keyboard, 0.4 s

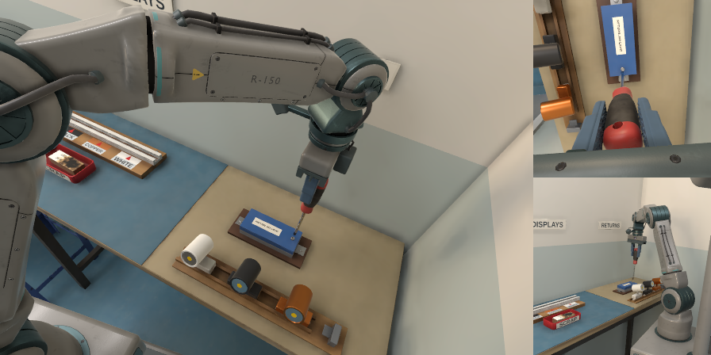R 128 392 344, 0 100 1, 44 -1 90, 33. Camera 1433, 9 73 68, 99 -12 0

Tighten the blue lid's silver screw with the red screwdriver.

> d1 w2 q49 x9
